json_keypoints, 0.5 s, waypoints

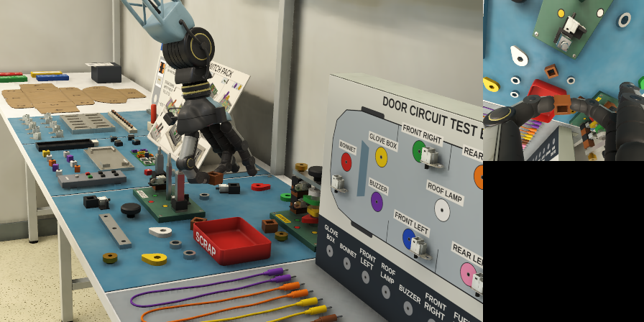R 678 -63 108, 12 -20 -97, 95 31 5, 22, tips 0 -26 157, 30 107 171, 0 19 159, -30 95 176. Base. Camera -37 -1268 564, 52 80 -28, 84 -54 4
{"arm": {"points": [664.0, -38.7, 224.8, 658.5, -69.9, 107.2, 698.0, -56.8, 109.3], "thumb": [0.0, -25.7, 157.4], "index": [30.3, 107.4, 170.7], "middle": [0.0, 19.4, 159.1], "ring": [-30.3, 94.8, 176.0]}, "base": [0.0, 0.0, 0.000]}

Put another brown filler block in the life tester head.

{"arm": {"points": [653.2, 46.0, 256.4, 636.9, 19.9, 139.6, 664.2, 16.5, 139.8], "thumb": [0.0, -11.7, 150.3], "index": [30.3, 108.0, 169.7], "middle": [0.0, -2.3, 147.2], "ring": [-30.3, 94.7, 176.1]}, "base": [0.4, 0.0, 0.000]}
